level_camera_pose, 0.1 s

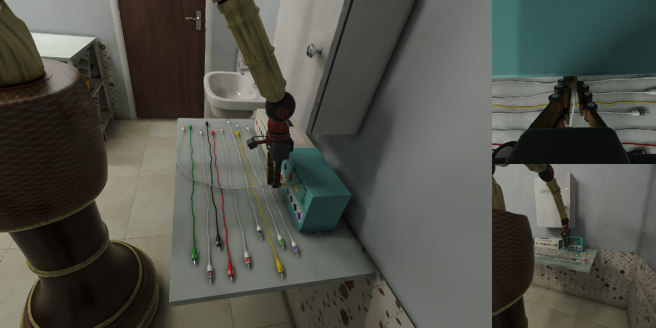R 161 542 642, 13 99 3, 20 0 -98, 11. Base. Camera 604, 7 60 80, 99 -11 0
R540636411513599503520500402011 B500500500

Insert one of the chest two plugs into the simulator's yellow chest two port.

R542635411514599503520500402000
